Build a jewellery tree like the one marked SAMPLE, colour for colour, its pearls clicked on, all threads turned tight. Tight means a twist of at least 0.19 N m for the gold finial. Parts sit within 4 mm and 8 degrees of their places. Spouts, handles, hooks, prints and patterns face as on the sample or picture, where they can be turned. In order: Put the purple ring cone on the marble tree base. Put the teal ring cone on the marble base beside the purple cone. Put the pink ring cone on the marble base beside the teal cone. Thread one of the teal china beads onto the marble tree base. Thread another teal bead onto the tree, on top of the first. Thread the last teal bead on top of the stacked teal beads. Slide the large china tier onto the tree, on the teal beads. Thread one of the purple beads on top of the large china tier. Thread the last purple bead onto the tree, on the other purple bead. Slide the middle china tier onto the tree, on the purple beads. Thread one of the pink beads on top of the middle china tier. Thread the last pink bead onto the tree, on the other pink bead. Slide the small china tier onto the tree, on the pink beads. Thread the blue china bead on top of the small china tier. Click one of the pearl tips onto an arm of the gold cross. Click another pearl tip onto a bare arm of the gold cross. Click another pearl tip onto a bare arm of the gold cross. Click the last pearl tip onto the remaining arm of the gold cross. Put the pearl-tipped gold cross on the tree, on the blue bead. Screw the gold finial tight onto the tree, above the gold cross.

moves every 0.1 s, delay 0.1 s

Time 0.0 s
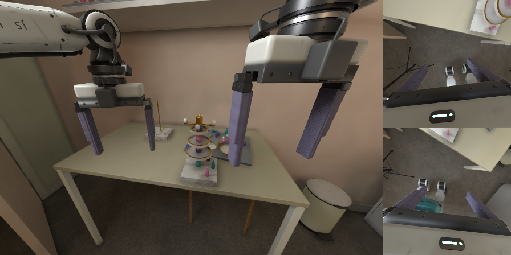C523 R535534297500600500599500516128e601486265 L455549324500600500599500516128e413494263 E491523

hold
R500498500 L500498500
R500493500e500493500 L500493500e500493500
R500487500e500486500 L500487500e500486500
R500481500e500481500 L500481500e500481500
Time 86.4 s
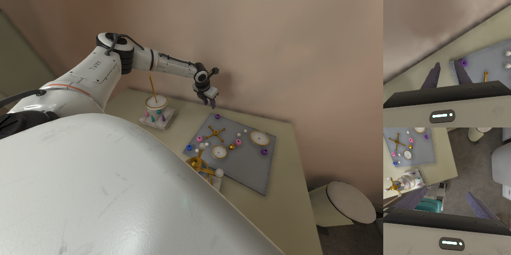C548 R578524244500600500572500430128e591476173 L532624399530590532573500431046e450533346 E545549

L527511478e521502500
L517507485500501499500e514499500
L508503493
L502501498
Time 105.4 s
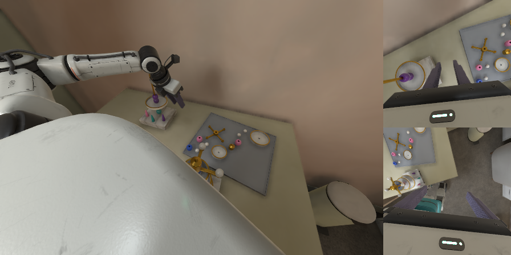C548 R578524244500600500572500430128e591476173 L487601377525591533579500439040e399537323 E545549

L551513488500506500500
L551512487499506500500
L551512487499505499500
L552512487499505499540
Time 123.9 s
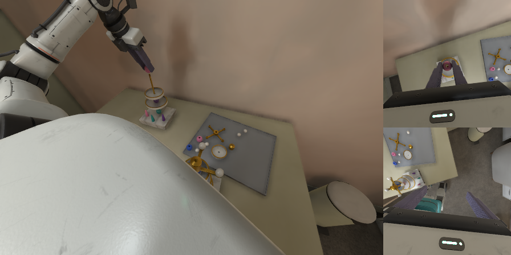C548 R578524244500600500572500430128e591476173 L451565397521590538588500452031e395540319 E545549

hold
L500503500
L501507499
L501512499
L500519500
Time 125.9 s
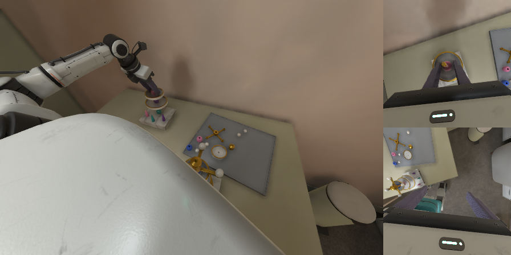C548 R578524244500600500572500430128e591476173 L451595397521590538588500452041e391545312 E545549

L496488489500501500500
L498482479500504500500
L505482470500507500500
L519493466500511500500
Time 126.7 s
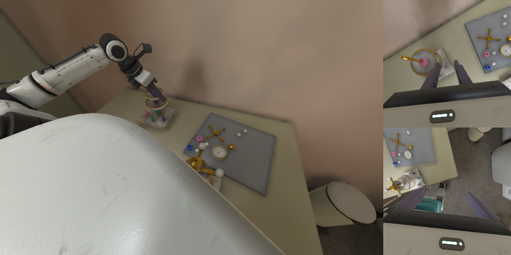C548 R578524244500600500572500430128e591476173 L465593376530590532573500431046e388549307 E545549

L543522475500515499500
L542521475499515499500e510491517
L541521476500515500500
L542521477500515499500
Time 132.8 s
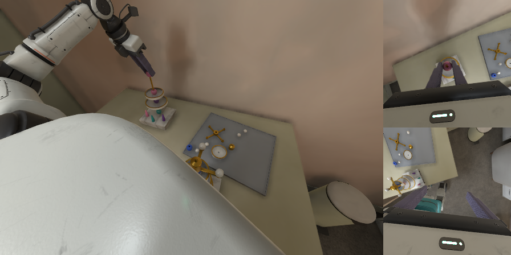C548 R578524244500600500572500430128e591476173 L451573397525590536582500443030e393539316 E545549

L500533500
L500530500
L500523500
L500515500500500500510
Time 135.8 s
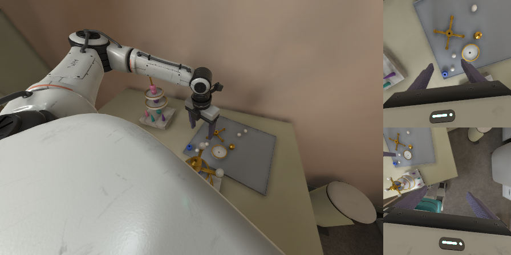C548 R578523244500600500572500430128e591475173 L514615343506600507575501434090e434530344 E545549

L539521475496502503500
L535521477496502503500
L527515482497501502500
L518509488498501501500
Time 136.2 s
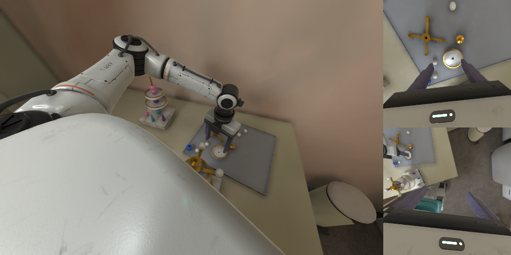C548 R578524244500600500572500430128e591476173 L530625332500600501574500432090e458534346 E545549

L509504494
hold
hold
hold
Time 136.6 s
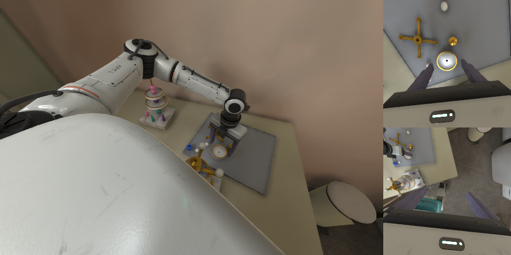C548 R578524244500600500572500430128e591476173 L533627330500600500573500432090e464536346 E545549

hold
L500505501
L500511501
L500516500
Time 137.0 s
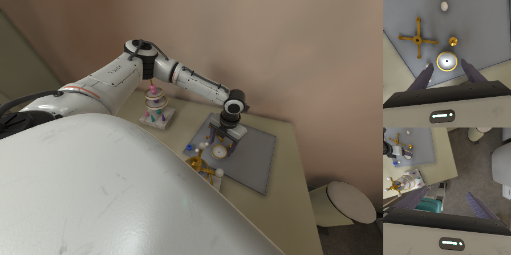C548 R578524244500600500572500430128e591476173 L533628330500600500573500432090e464536346 E545549

L500518500
L500516500
L500511501500500500460
L500507500500500500460
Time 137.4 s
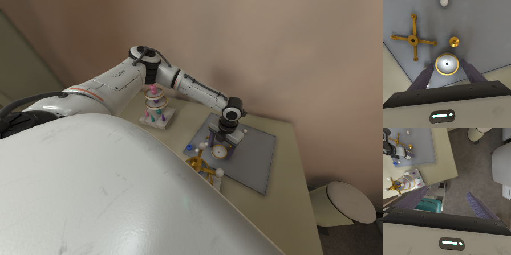C548 R578524244500600500572500430128e591476173 L533635330500600500573500432090e465540345 E545549

L500503500500500500460
L500501500500500500460
L500500500500500500490
L500500500500500500490
L500500500500500500490
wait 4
L499493500
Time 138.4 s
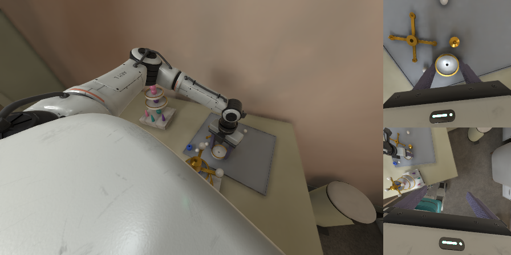C548 R578524244500600500572500430128e591476173 L533637330500600500573500432072e466541345 E545549

L497484502
L489474509500499500500
L480468516500498500500
L473466521500497500500
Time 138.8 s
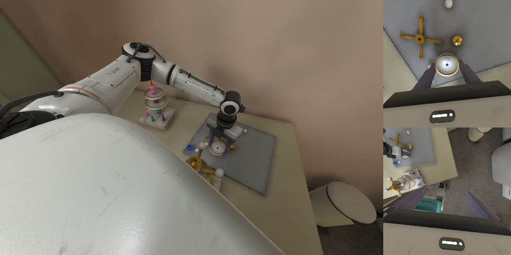C548 R578524244500600500572500430128e591476173 L530628333500600500574500432072e462538346 E545549

Re500500499 L469468524500497500500e462483500
L468469526500497500500e461485497
L467470527500497501500e462488495
L466471527500497501500
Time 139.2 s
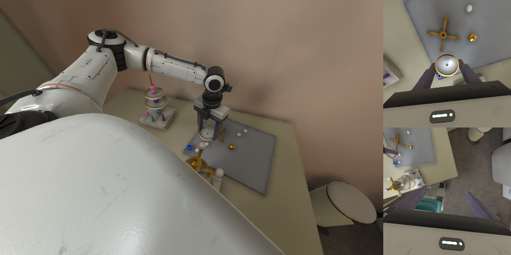C548 R578523244500600500572500430128e591476173 L516614344501600500577499436072e445530346 E545549

L466471527500497501500
L467471526500497501500
L467470527500497501500
L467470527500497501500
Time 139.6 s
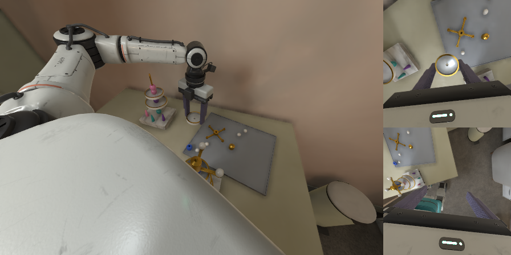C548 R578523244500600500572500430128e591476173 L501601355500600500580500439072e429528342 E545549

L467471527500497500500
L467471527500497500500
L466470527500497501500
L467470527501497501500
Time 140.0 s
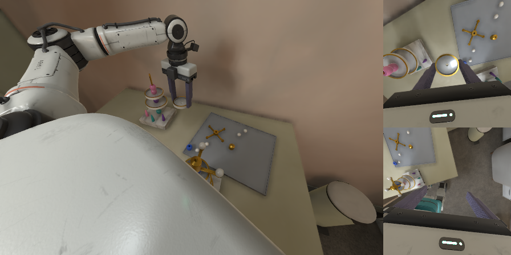C548 R578523244500600500572500430128e591476173 L487588367501600499582499443072e419528337 E545549

L467471527501497501500e490496494
L466471527500497501500e494494496
L466471527500497501500e496495497
L466473527501497501500e498496498
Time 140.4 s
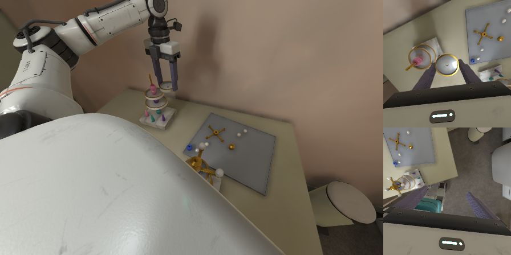C548 R578524244500600500572500430128e591476173 L471575379500600499585499447072e414527335 E545549

L465476528501497501500e500495499
L465484529501497501500
L467492527501497500500
L475500521
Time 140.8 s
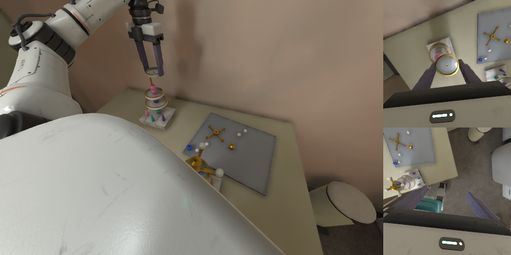C548 R578524244500600500572500430128e591476173 L456566391501600500587499451072e414525334 E545549

L484505513500499501500
L493505506
hold
L500500501
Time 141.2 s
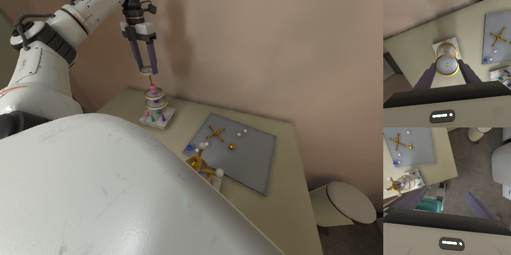C548 R578524244500600500572500430128e591476173 L450567396500600499588500452072e414525335 E545549

hold
hold
L501503499
L501506499
L501507500
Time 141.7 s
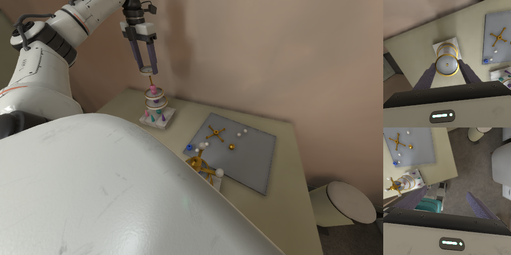C548 R578524244500600500572500430128e591476173 L450568396500600500588500452072e414525335 E545549

L501508500
L500508500
L500508500
L500508500
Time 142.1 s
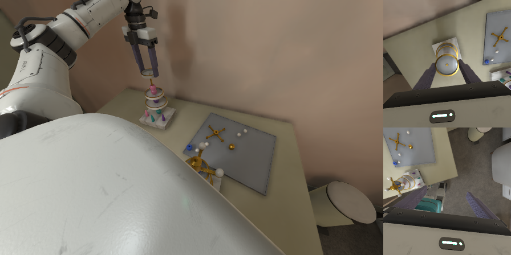C548 R578524244500600500572500430128e591476173 L450571396500600499588500452072e414526334 E545549

L500507500
L500506500
hold
hold
L499504500
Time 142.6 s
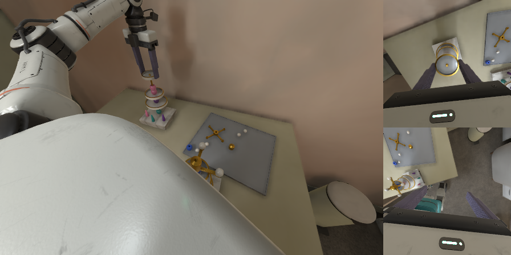C548 R578524244500600500572500430128e591476173 L450572396500600500588500452072e413527334 E545549

L499502500
L498502501
hold
L499504500
L499506500
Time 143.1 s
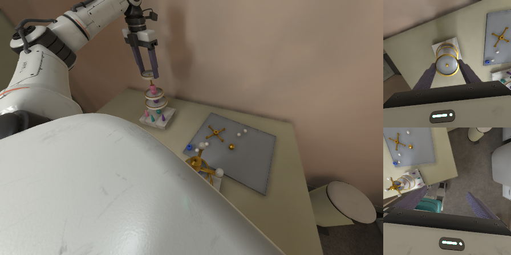C548 R578524244500600500572500430128e591476173 L450572396500600500588500452072e413527334 E545549

L499507500
hold
hold
L499504499
L499502499
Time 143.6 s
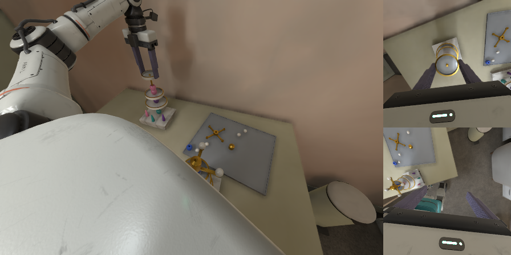C548 R578524244500600500572500430128e591476173 L450572396500600500588500452072e413527334 E545549

L499501499
L500499499
L500501499
L500504500
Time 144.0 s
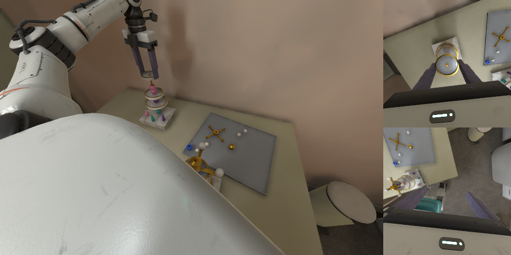C548 R578524244500600500572500430128e591476173 L450573395500600500588500452072e413527334 E545549

hold
L500501500
hold
hold
L500505500
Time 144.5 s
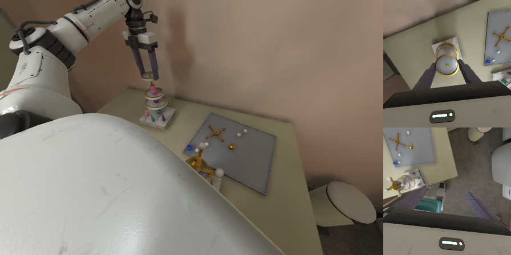C548 R578524244500600500572500430128e591476173 L450574395500600500588500452072e412527334 E545549

L500511500
L500516500
L500519500
L500516500
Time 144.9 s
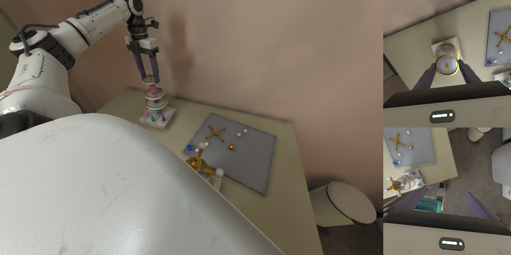C548 R578524244500600500572500430128e591476173 L450579395500600500588500452072e412528333 E545549

L500511500500500500512
L500506500
L500504500
hold
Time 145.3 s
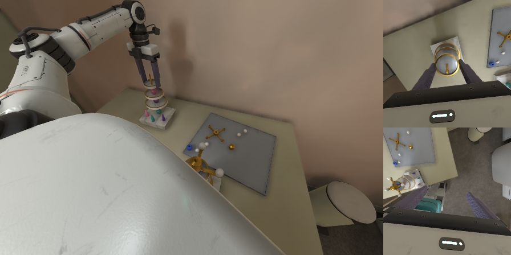C548 R578524244500600500572500430128e591476173 L450584395500600499588500452084e411530333 E545549

hold
hold
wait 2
L497497493
L493494484
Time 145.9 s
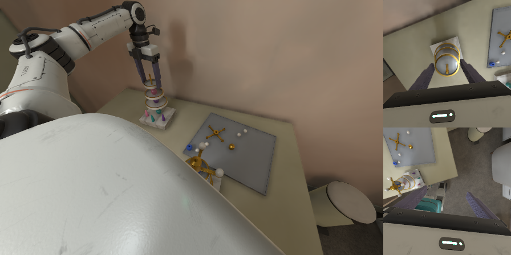C548 R578524244500600500572500430128e591476173 L450584395500600499588500452084e411530333 E545549

L489491472501502500500
L489492462500503500500
L500502456500506500500
L513514456499508500461
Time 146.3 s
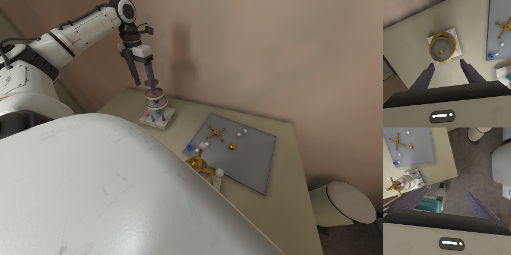C548 R578524244500600500572500430128e591476173 L446581382500600501586500449084e402533326 E545549

L524523461499509500500
L531529467499510500500
L534531470499511500500
L536531472499510499500
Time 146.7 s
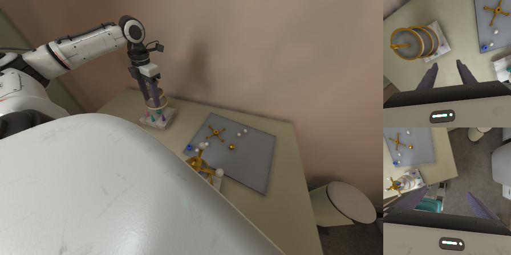C548 R578524244500600500572500430128e591476173 L457591366499600501578501437050e397536321 E545549

L536531473499510499500
L535532473499510499500
L535531474499510500500
Re501500500 L535531474500510500500e523494519
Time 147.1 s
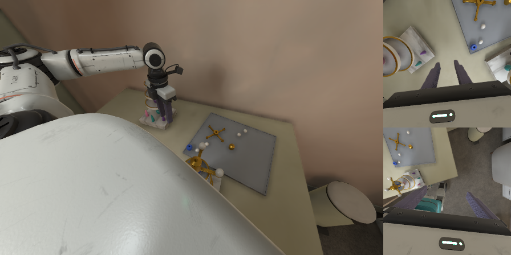C548 R578524244500600500572500430128e591476173 L473605354499600500567501426045e402535326 E545549

L535531473500510499500
L535529474500509499500
L533530475499509499500
L530527478499509499500
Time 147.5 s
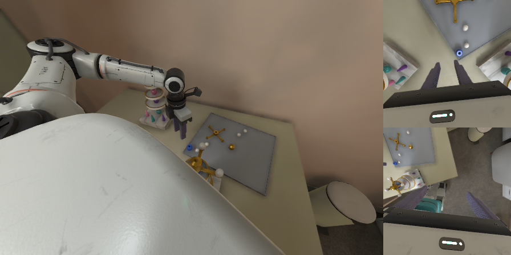C548 R578524244500600500572500430128e591476173 L488619342499600500556501417045e414533335 E545549

L523520483500506499500
L515513488500504499500e519500507
L508506494
hold
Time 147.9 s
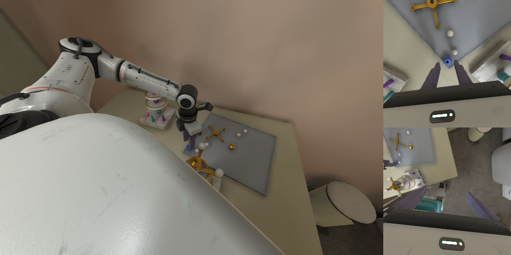C548 R578524244500600500572500430128e591476173 L497627335500600500548500412045e426534341 E545549

L500500500
hold
L499501500
L499507500
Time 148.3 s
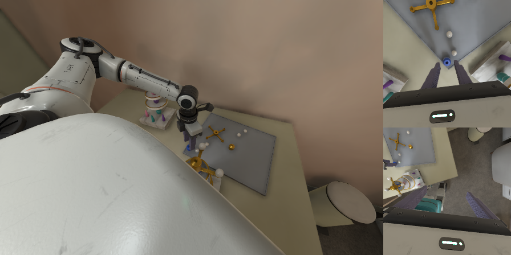C548 R578524244500600500572500430128e591476173 L497628335500600500548500412045e427534342 E545549

L499514500
L500517500
L500516501500500500479
L500510501
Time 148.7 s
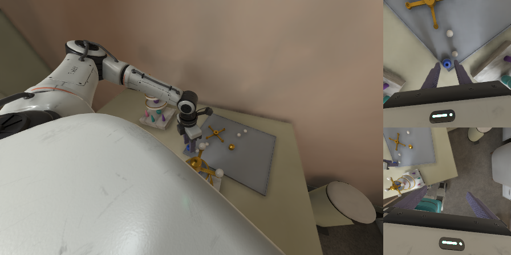C548 R578524244500600500572500430128e591476173 L497633335500600500548500412045e428535342 E545549

L500504500
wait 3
L500500500500500500493
hold
L500500500500500500504
hold
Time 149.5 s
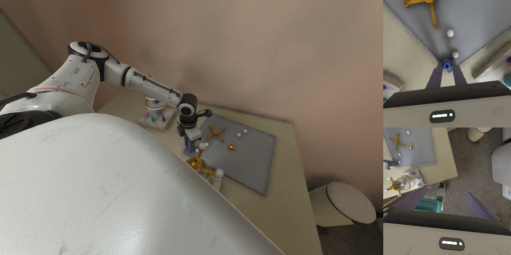C548 R578524244500600500572500430128e591476173 L497635335500600499548499412030e429536342 E545549

L500496500
L499489501
L496478505501499500500
L491468512500497500500
L485463519500495500500
